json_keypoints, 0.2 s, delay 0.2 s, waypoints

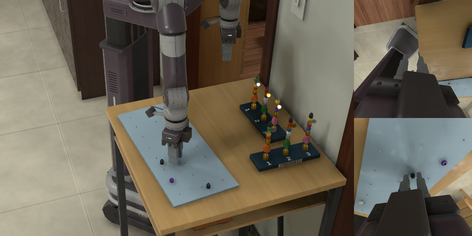R 312 -488 834, 0 0 -100, 8 -100 0, 22. L 256 23 907, -1 1 -100, 48 -88 -1, 26. Camera 889 -1619 1937, -36 71 -60, 89 46 1
{"right": {"points": [311.8, -487.9, 953.9, 310.4, -467.1, 833.9, 313.8, -508.8, 833.9]}, "left": {"points": [257.4, 22.4, 1027.5, 267.5, 2.7, 907.3, 245.3, 43.5, 907.7]}}

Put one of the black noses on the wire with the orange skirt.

{"right": {"points": [312.1, -487.9, 943.6, 310.6, -466.9, 823.6, 313.7, -508.7, 823.6]}, "left": {"points": [257.4, 22.5, 1027.5, 267.6, 2.8, 907.3, 245.0, 43.4, 907.7]}}
